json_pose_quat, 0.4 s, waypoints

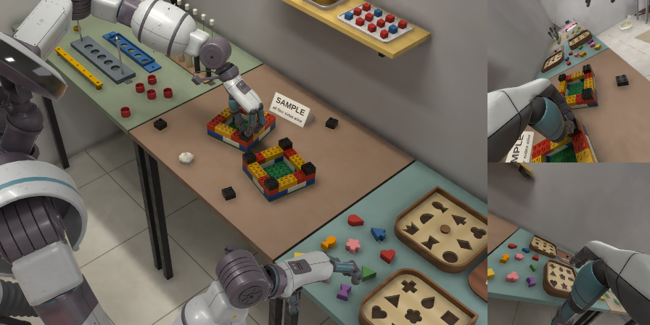R 595 -498 188, 38 -4 -93, 92 -11 38, 119, tips 21 -14 152, 30 130 154, 6 130 154. L 761 166 87, 2 -1 -100, -46 89 -2, 1, tips 21 -49 151, 29 -68 153, 6 -71 154. Base. Camera 94 -1107 1281, 34 65 -68, 89 -46 -1
{"right": {"position": [0.595, -0.498, 0.188], "rotation": [0.143, 0.734, 0.651, 0.129], "gripper": 0.119, "thumb": [0.021, -0.014, 0.152], "index": [0.030, 0.130, 0.154], "middle": [0.006, 0.130, 0.154]}, "left": {"position": [0.761, 0.166, 0.087], "rotation": [0.007, -0.239, 0.971, -0.009], "gripper": 0.001, "thumb": [0.021, -0.049, 0.151], "index": [0.029, -0.068, 0.153], "middle": [0.006, -0.071, 0.154]}, "base": [0.000, 0.000, 0.000]}

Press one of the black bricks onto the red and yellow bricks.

{"right": {"position": [0.599, -0.497, 0.187], "rotation": [0.142, 0.734, 0.652, 0.127], "middle": [0.006, 0.130, 0.155]}, "left": {"position": [0.761, 0.168, 0.065], "rotation": [0.009, -0.239, 0.970, -0.040], "gripper": 0.005, "thumb": [0.021, -0.043, 0.153], "index": [0.030, -0.072, 0.154], "middle": [0.006, -0.073, 0.155]}, "base": [0.000, 0.000, -0.001]}
